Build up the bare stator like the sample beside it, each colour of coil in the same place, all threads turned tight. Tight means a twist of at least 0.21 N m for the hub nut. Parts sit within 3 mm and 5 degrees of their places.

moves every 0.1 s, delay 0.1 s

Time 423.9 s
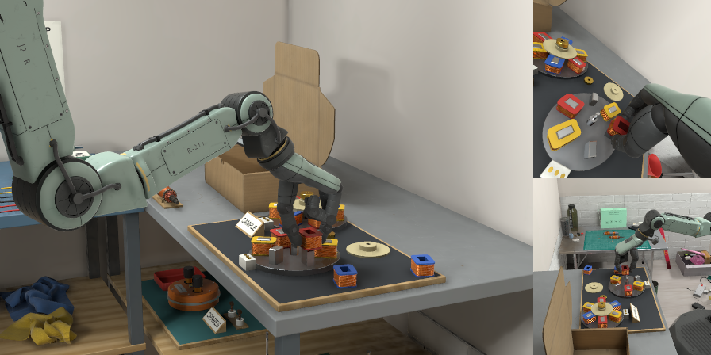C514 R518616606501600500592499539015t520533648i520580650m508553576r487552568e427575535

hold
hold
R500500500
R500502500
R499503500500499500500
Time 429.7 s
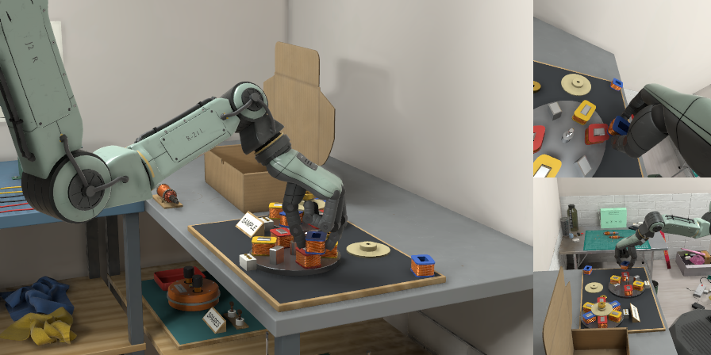C514 R519614599500600500597500477014t520532648i521580650m509552579r487549571e430574539

R467498520499524501500
R470501518499522501500m500501498r500501498
R480506513500516501500
R490509507500509501500m500502499r499502499
R496506502500504501500
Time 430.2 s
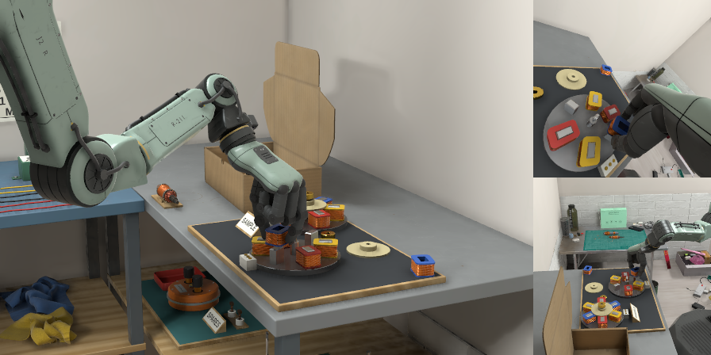C514 R504615608501600500582500443015t520532648i521580650m509553576r487551568e430572550

hold
R500500499
hold
hold
R501501500
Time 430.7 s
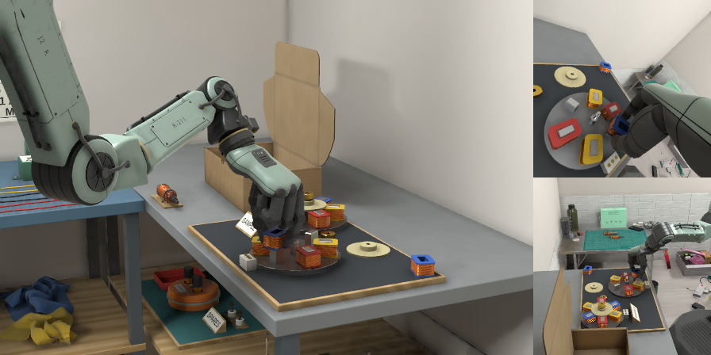C514 R504616608500600500581500441015t520532648i521580650m509554576r486552568e431571551

R501503500
R500504501
R500505501
R500505500
R500505500
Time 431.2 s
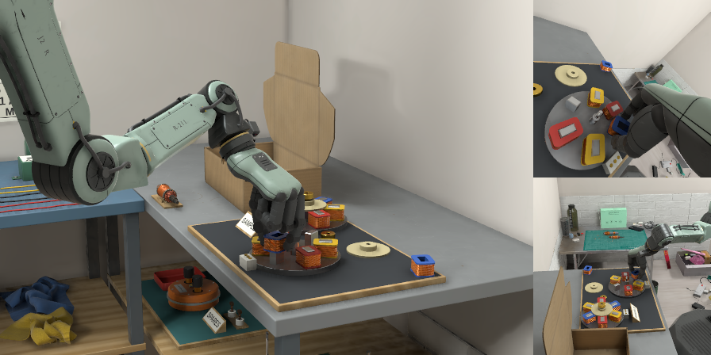C514 R504619608500600500581500441015t520532648i521580650m509554576r486552568e431571551

R500506500
R500506500
R500506500
R500505500
R500505500
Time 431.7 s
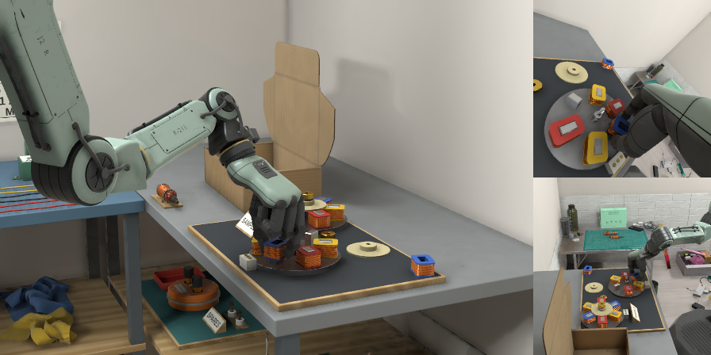C514 R504622608500600500581500441015t520532648i521580650m509554576r486552568e430571550

R500505500
R500506500
R500506500t502516496i502483495
R500504500t501508498i501492498
R500503500t499500500i500501500
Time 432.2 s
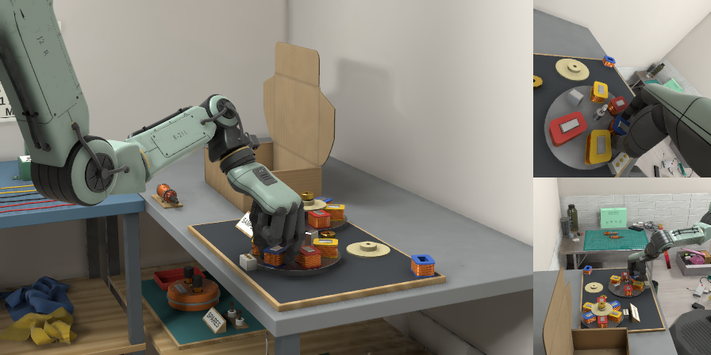C514 R504624608500600500581500441016t520532648i520579650m509554576r486552568e430571550

Rt500499500
hold
Rt500499500i500502500
Rt500499500i500503500
Rt500497500i500505501
R500496500500499500500
R502486499500498500500t500498500
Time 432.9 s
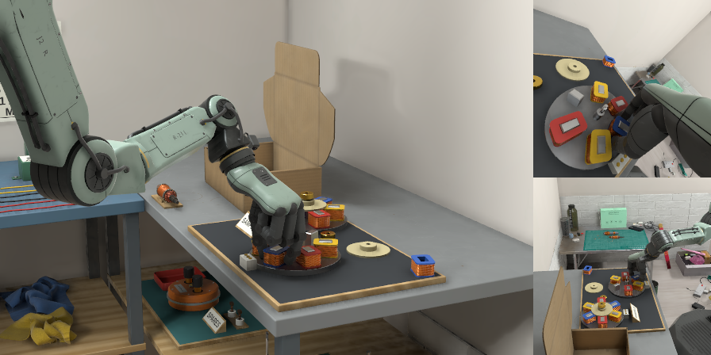C514 R504624608500600500581500441020t519529648i520582650m509554576r486552568e430571550

R514479499500494500500t500496500i499504500m500499504r500499503
R531479497500489500500m500498508r500499506
R543483496500486500500t500498500i499504500m500498509r500499506
R550489497500485500500m499499508r500499506
R551494496500484500500m499500506r501499505
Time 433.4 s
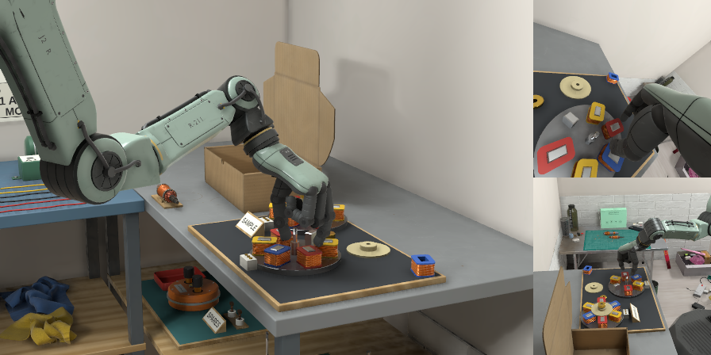C514 R518615607500600500590500456027t519524648i519588650m509552584r486551573e434571550

R549495495500484499500m500500503r501498505
R548496495500485499500m500500502
R549499496501485499500r500499502
R550502496501484499500
R550504496501484499500m500501501
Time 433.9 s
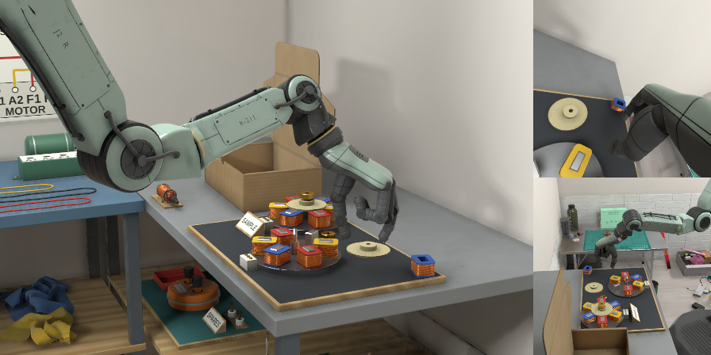C514 R545613605499600500599501484028t519524648i519589650m508552589r487548579e447566551

R547506496501485499500
R543509495500486499500
R531512496500490499500
R518514498501493499500
R507511500
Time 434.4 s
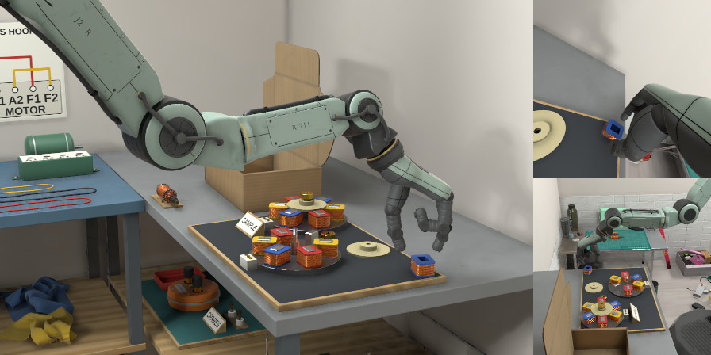C514 R567618603499600499600501509028t519524648i519589650m508553589r487548579e463558552

hold
hold
hold
R500501500
R500505501500499500500
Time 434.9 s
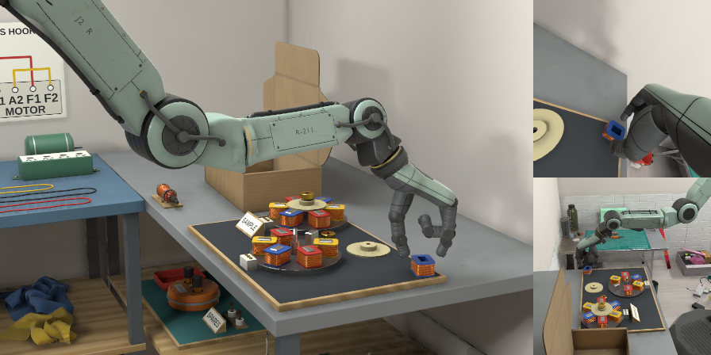C514 R568620602500600500599500511028t519524648i519589650m508553589r487548579e464558552

R500509501500498500500
R500513501
R500515500t500501501i500497500
R499512500t501505501i501494500
R500508500t501508500i501494500
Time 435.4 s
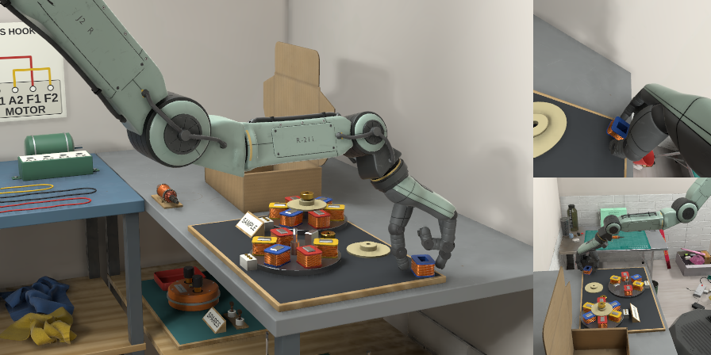C514 R568627603500600500599500512027t519524649i519588650m508553589r487548579e465557552

Rt500506500i500494500
Rt500507500i500494500
Rt500505500i501493500
Rt500502499i500496499
Rt501511497i502488497m500500498r500500499
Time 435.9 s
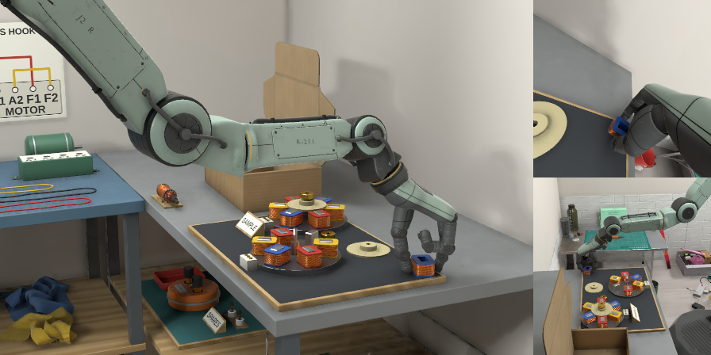C514 R568627603500600500599500512019t519530649i520583651m508553589r487548579e465557552

Rt501516496i502482495m500499496r500500496
R497502500t501519495i503478494
R492495502500503500500m500500496r500500496
R486488506500507500500t501515496m500500496r500500497
R477483514500512500500t502516496m500500496r500500497
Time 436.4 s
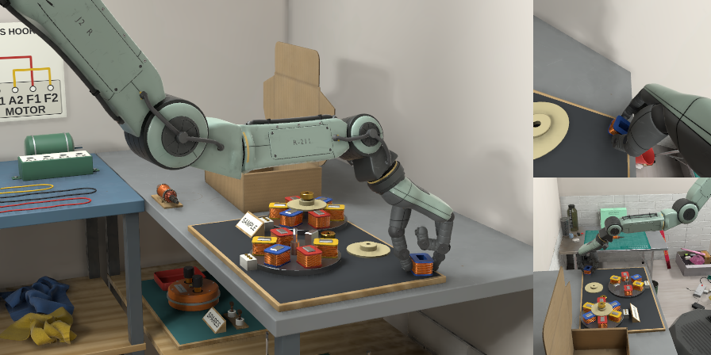C514 R566626604501600500600499509014t519534648i520581650m508552585r487549575e463558552

R466483520499516501500t502517496m500500496r500500497
R461485523499518501500m500500496r500501497
R460487524499518500500
R461488524500518500500t502516496i503483496m500500497r500501497
R460490524500518501500
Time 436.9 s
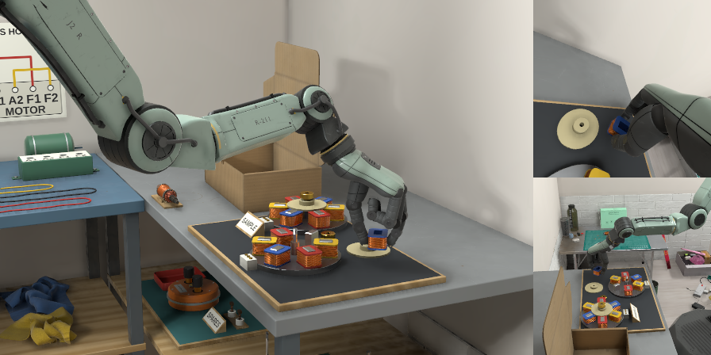C514 R547618615501600500598499478014t519533649i520580650m508552579r487549571e453561558

R460491524499518501500t501514496i502484496m500501498r500501498
R460492524499517501500i502485496m500501498r500501498
R462495524500517501500t501512497i501487497m500502498r500502499
R465499521500515501500i502487497
R476503514499511501500
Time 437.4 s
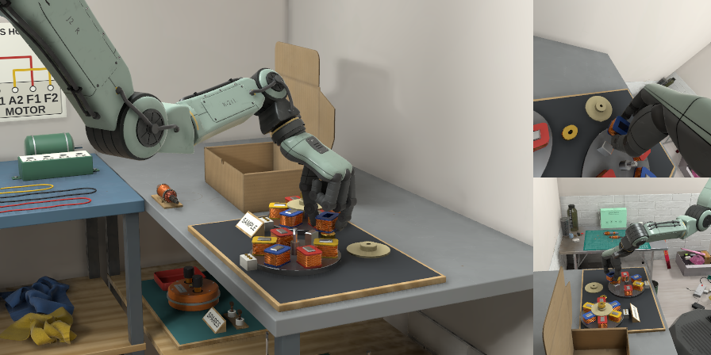C514 R526614627501600501585500448015t519533648i520580650m508554576r487551568e447559568

R487507507499507501500
R495505503
hold
hold
hold
R500500500
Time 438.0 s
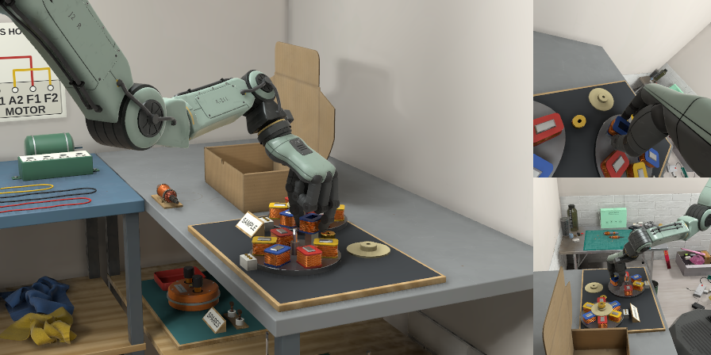C514 R521616630500600500581500441016t519533648i520580650m508554575r487552568e446556573

R500501501
R501503502
R500504501
R500505500
R500505499
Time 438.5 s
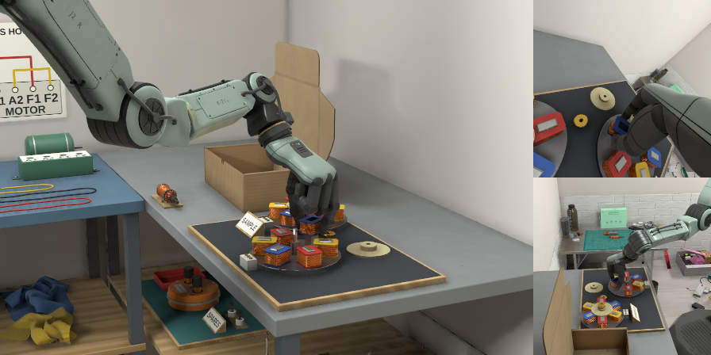C514 R521618631500600500581500441016t519533648i520580650m508554575r487552568e446556574

R500505500
R500505500
R500505500
R500505500
R500505500
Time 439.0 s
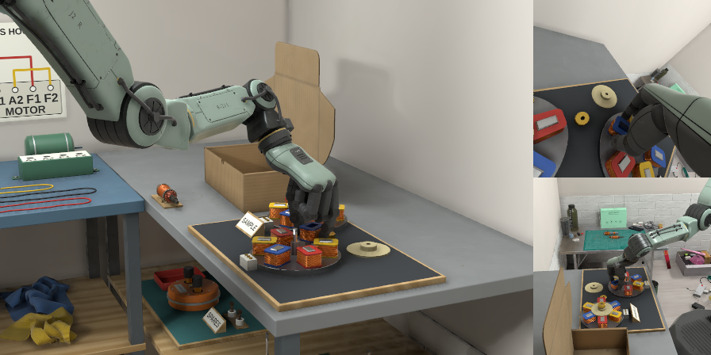C514 R521621631500600500581500441016t519533648i520580650m508554575r487552568e446556574

R500505500
R500505500
R500505500
R500505500t502509498i501490498
R500504500t501504499i501496499
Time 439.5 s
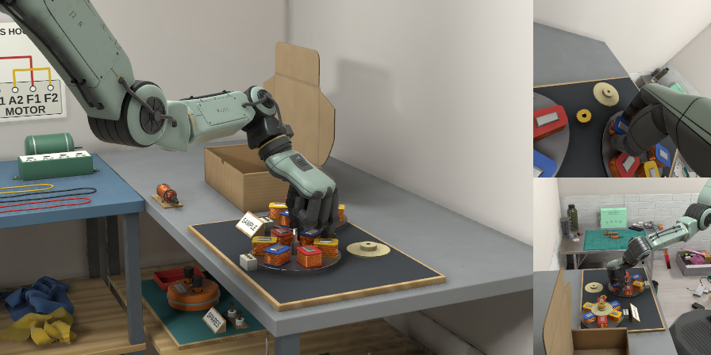C514 R521624631500600500581500441016t519533648i520580650m508554575r487552568e446555574

Rt499500500i500501500
Rt499500500
R500503500t500499500i500501500
Ri500502500
Rt500497500i499504500
Rt500495500i499507500m500499503r500499503
Rt500494500i499507500m500498508r500497507
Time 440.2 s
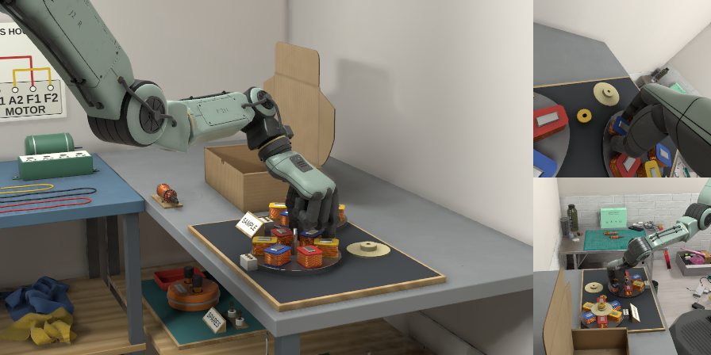C514 R521624631500600500581499441019t519530648i520582650m508554575r487552568e447555575

Rt500494500m500498510r500497508
Rt501495500m500499509r500498508
R500502499i500504500m500500506
R500496499t501499500i500502500m499500505r500500504
R500488499t500504500i500498500m499500502r500500501
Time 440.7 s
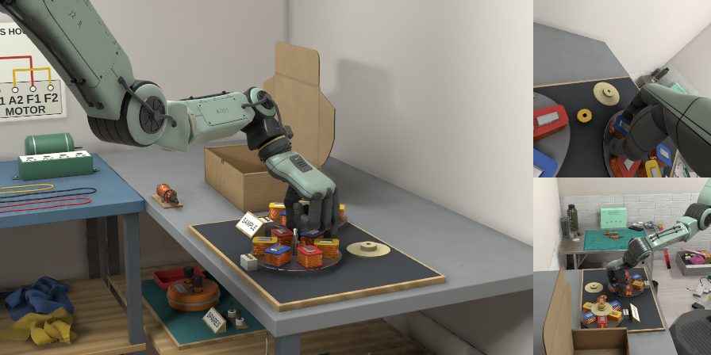C514 R521624631500600500581500441026t520524648i520587650m508552587r487548578e447555574

R500478500t500511499i501490499m500500498r500500498
R499472500t501516497i502484497m500500496r500500496
R499476500t500499500i500501500m500501501r500500501
R500485500m500500503
Rm500500503
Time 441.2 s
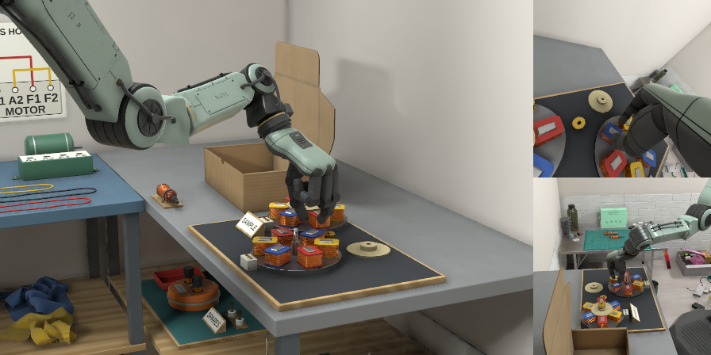C514 R520613631500600500581500441013t520533647i521580649m508552587r487548578e446556574

Ri499503501m500500501
R500500500
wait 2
Rt500495501i500505501
Rt500485503i499518502
Rt500471502i500527501
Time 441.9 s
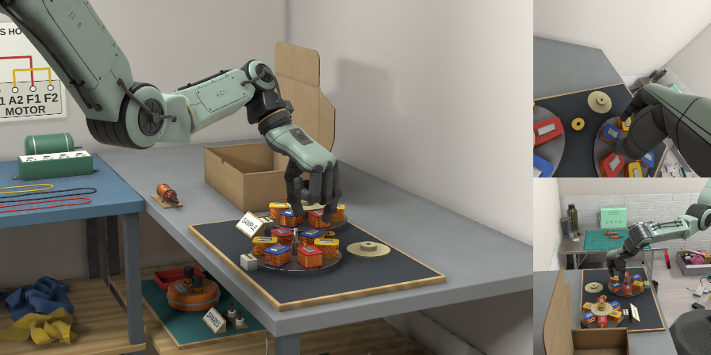C514 R521612631500600500581500441026t520525649i520589651m508552589r487548580e446556574

Rt500468499i500532497
Rt501476497
Rt500487497i500512497
Rt500494498
hold
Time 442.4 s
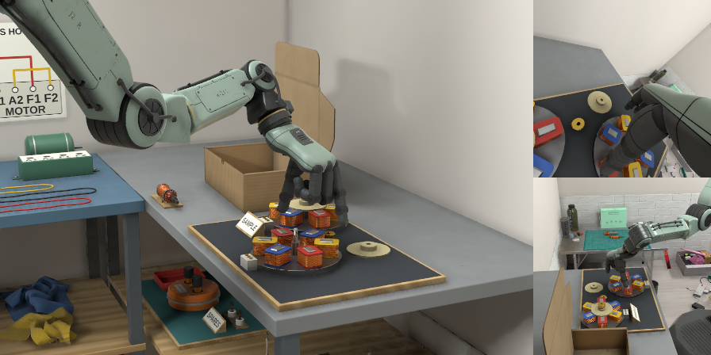C514 R521612631500600500581500441080t520489648i519625648m508552589r487548580e446556574

R500499500t500502501i501498501
R501497500500499500500t500507501i500495501
R502496500t500510501i500492501
R507498499500498500500t500510500i500491501
R511500500500496500500t500510500i500490500
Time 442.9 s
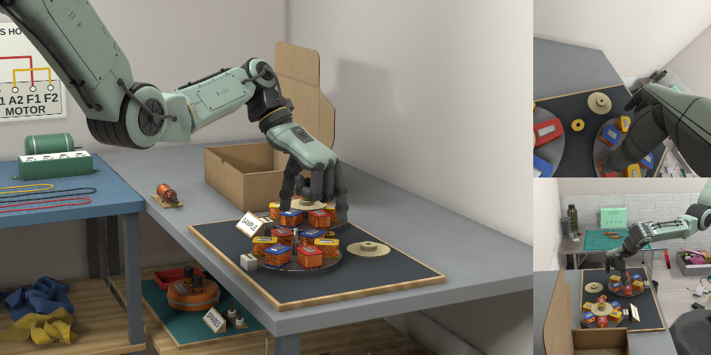C514 R521611631500600500581500442070t520496649i519618650m508552589r487548580e446556574

R513502500500495500500t500511500i500490500
R514504500500495500500t500511500i500489500
R513505500501495500500t500510496i500490497
R513504500501495500500t500511489i500489491
R513504499500496500500t501510484i501490486
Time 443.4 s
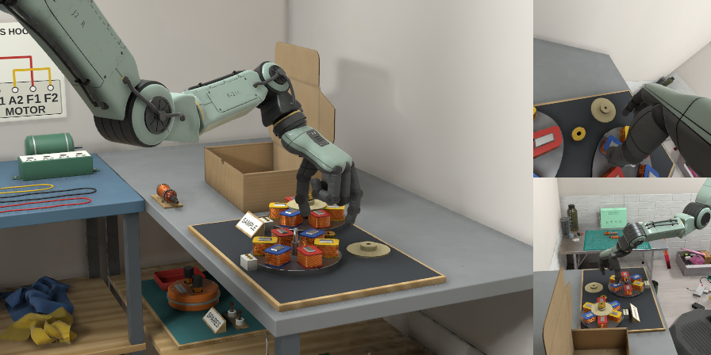C514 R528613631500600500587500450045t520512647i520601648m508552589r487548580e449555573

R512505500500496499500t501507487i502491484
R512507500500495499500t501504490i501496491
R512507500500495500500t501505495i501496495
R512506500500496500500t501505497i500500501
R512506500500496500500t501508497i500497500m500500498r500500498
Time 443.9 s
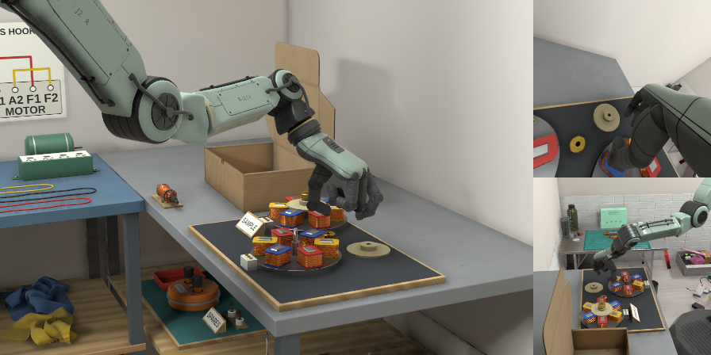C514 R535616631500600499591500457028t522524630i522589631m508552589r487548580e452553573

R512507500501495500500t500500499i500499499m500500501r500500501
R511507500501495500500t499497502i500500499m500500501r500500501
R511508499500495499500t500501500i501495497m500500498r500500498
R511508500500495499500t500499500i500500499m500501500r499500500
R510509500500496500500t501500499i500499499r500500501
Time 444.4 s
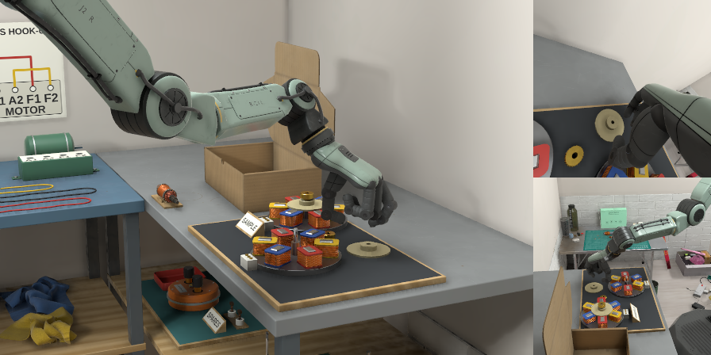C514 R542620631500600499594500466024t522526629i522586630m508552588r487548579e456552573

R510509500501496500500m500500502r500500502
R509510500501495500500
R507511500500495500500
R505511500500496499500
R503511500500496499500
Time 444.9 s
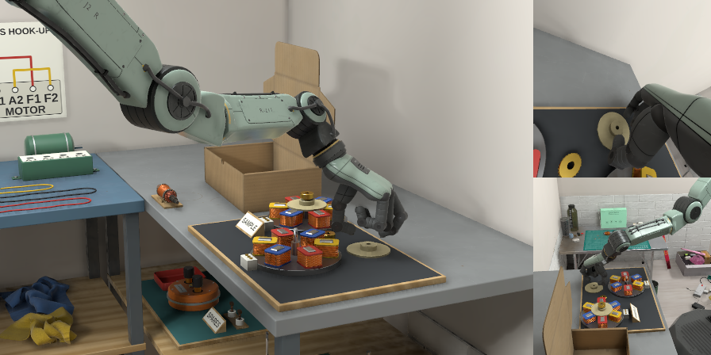C514 R547626631499600500597500474025t522525629i522587630m508553590r486548580e459549573

R501508500
R501505500
hold
R500501499
hold
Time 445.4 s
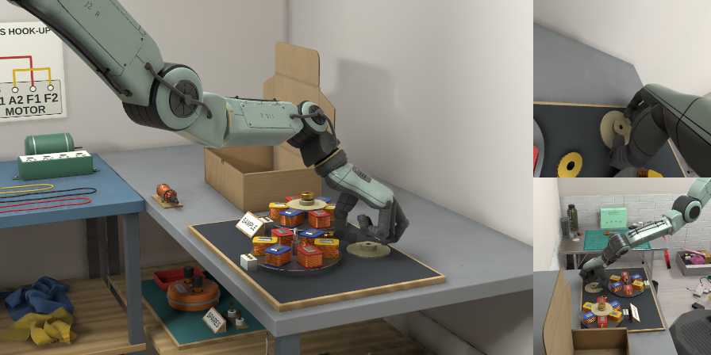C514 R547629631500600500597500477025t522525629i522587630m508552590r486548580e460549573

R500500500
hold
R500500501
R500501501
R500503500
R500505500
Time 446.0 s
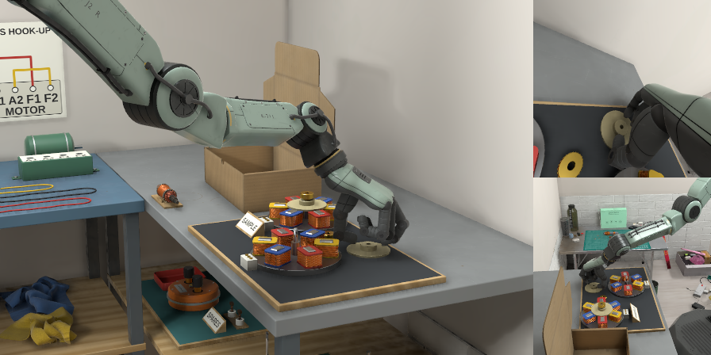C514 R547630631500600500597500477025t522525629i522587630m508552590r486548580e460549573

R500506500
R500506500
R500506500
R500506500i500500501
R499500500
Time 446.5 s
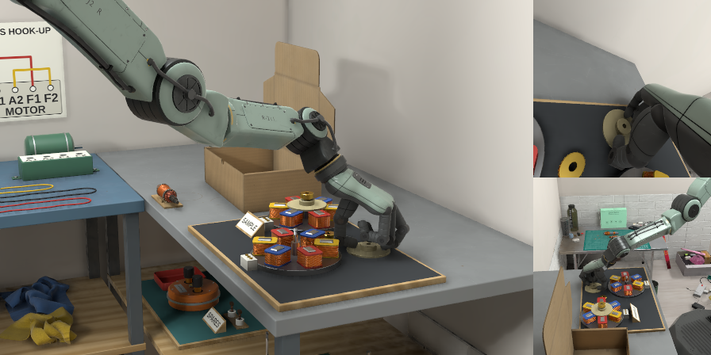C514 R548632631501600500597499477025t522525628i522586629m508552590r486548580e461547574

Ri500501502
hold
hold
hold
hold
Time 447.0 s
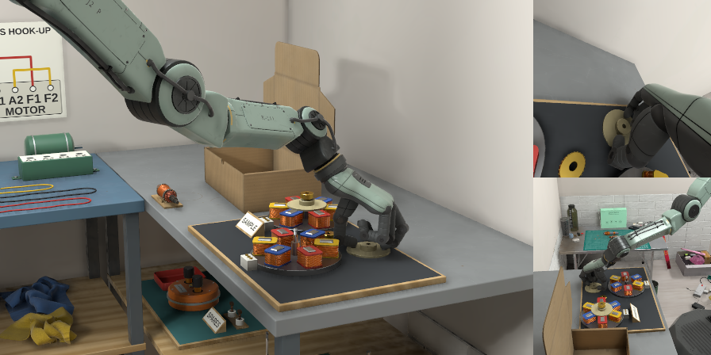C514 R547631631501600500597499477025t522525629i523587630m508552590r486548580e461547574

R500502499t500503500i500497500
R500503499t500507500i501493500
Rt500510500i501490500
Rt500510500i501489501
Rt500501500i500499500
Rt500498499i500500499m500500498r500500498
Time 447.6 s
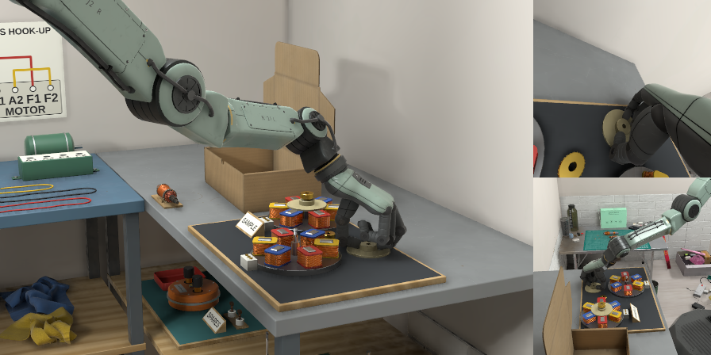C514 R548632631501600500597499477014t522532629i523578630m508552590r486548580e461547574

Rt501501497i501498497m500499496r500500496
Rt501503498i501496498
Rm500500496r500500496
R499500500t500506499i500494499m500500496r500500497
R499498500i501493499m500500496r500500497
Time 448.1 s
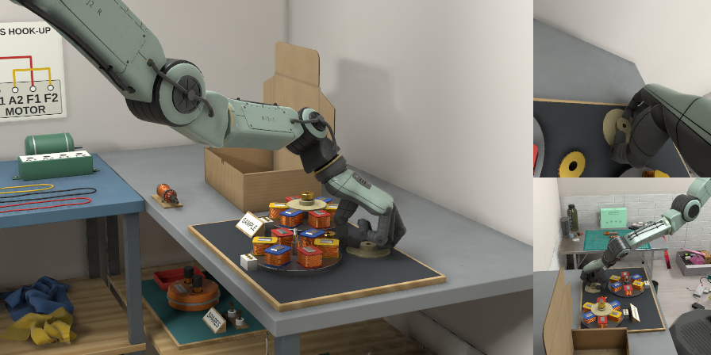C514 R547632631500600500597500477013t523532628i524579629m508552586r487548576e461547574

R499495500m500500496r500500497
R498488499t500506498i501492498m500500496r500501497
R494481498
R487478495m500500496r500501497
R480479492
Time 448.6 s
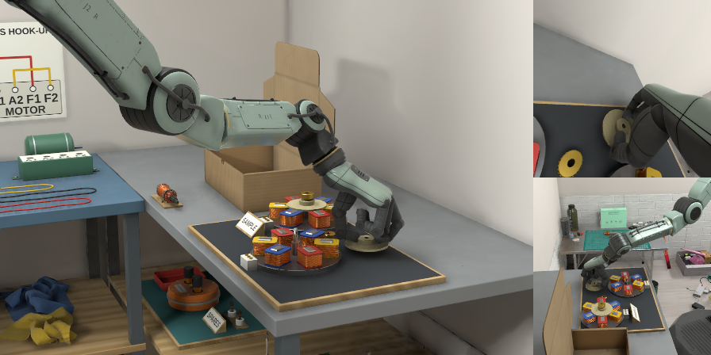C514 R546627631500600500597500477013t523533629i523578630m508552579r486549571e458551572

R476480491m500501498r500501497
R471480490
R466481488m500502499r500502498
R462482486
R460485485
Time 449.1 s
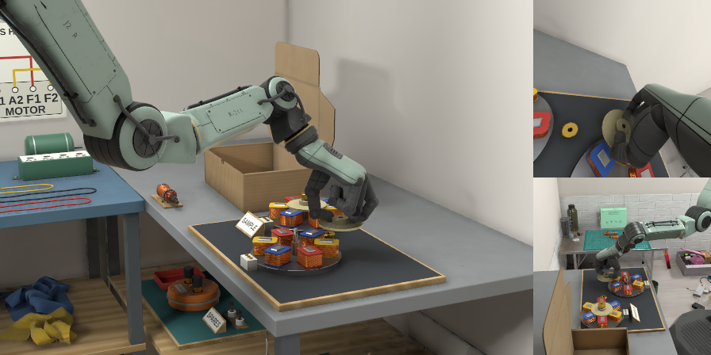C514 R532616625501600500597499477013t523533629i523578630m508553576r486551568e446563562

R462492485
R466499487
R478507492
R490512497
R497509500
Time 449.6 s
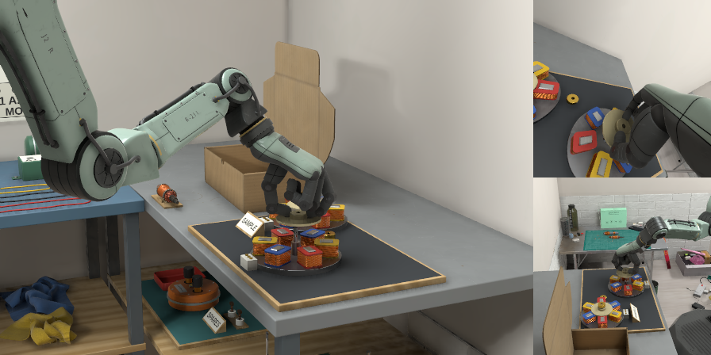C514 R513613618501600500597499477014t523533629i523578630m508554576r486552567e433570552

hold
hold
hold
R500500500
R501502500
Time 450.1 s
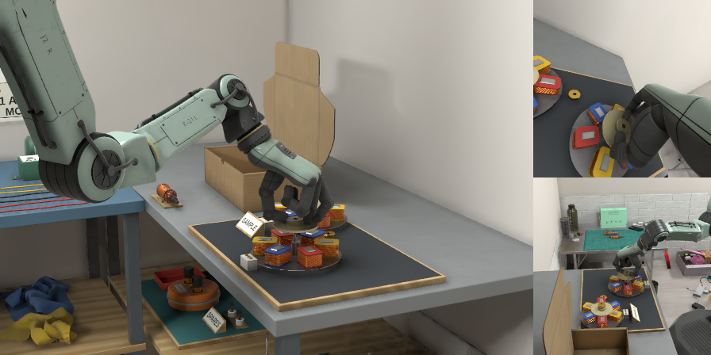C514 R513615618500600500597500477014t523533629i523578630m508554576r486552567e433571551

R501503500
R500504500
R500505500
R500506500
R500506500
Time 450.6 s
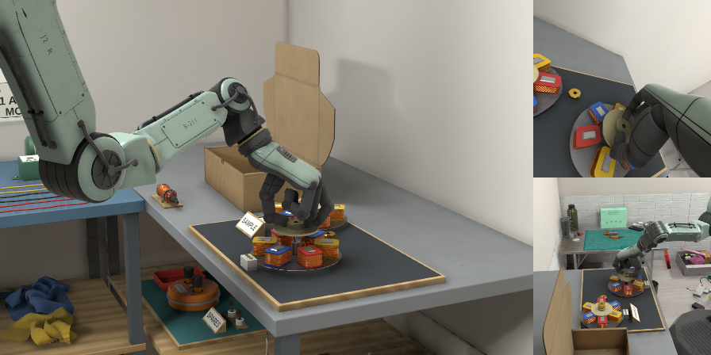C514 R513617618500600500597500477014t523533629i523578630m508554576r486552567e433571551

R500506500
R500506500
R500505500
R500505500
R500505500
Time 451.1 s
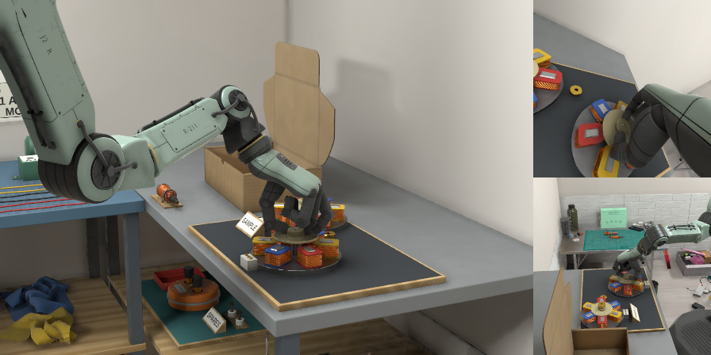C514 R513620618500600500597500477014t523533629i523578630m508554576r486552567e433571551

R500505500t500503499i501495498
R500503500t500501500i500499500
Rt500499500i500501500
hold
R500501500t500499500i500501500
Rt500498500i500501500
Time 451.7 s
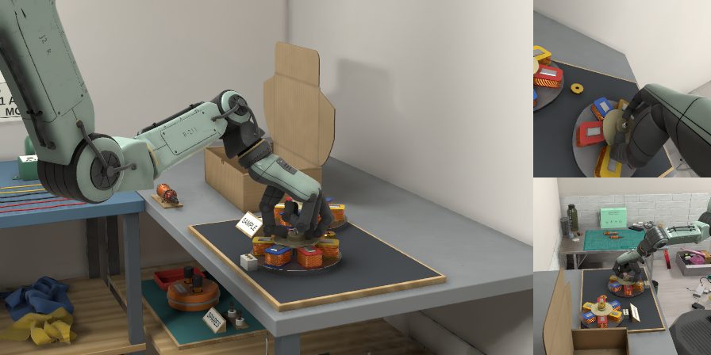C514 R513622618500600500597500477016t523532629i523580630m508554576r486552567e433571551

Rt500495501i499504500
Rt500494500i499507500m500499506r500498505
Rt500497499i499507500m500499507r500498506
R500498500t500498499i499506500m500500507r500499506
R500493500t500501499m500500507r500499507
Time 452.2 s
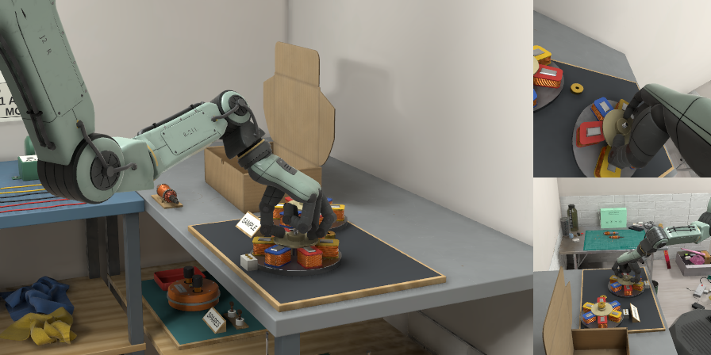C514 R513622618500600500597500477024t523526629i522586630m508553581r487550572e433571551

R500485500t500501500i500499500m500500506r500499506
R500476500m500499505r500499505
R500474500
R500480500i500498500
R500489500m500500501
